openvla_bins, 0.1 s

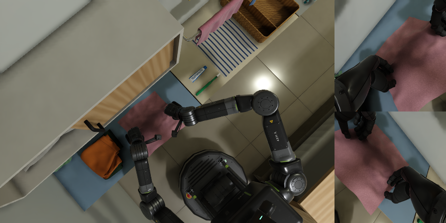R 32 23 1166, 14 23 96, -82 -51 24, 23, tips 15 28 125, 21 66 125, 4 66 125, -13 66 122, -27 68 109. L -141 133 1152, 9 28 96, 49 82 -29, 22, tips 15 -28 124, 21 -65 126, 4 -66 125, -13 -66 122, -27 -68 109. Base. Camera 1179, 0 -12 -99

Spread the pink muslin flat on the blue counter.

128 128 128 128 128 128 61 128 128 128 128 128 128 128 128 128 128 128 128 128 128 128 128 128 128 128 128 128 67 128 128 128 128 128 128 128 128 128 128 128 128 128 128 128 128 128 128
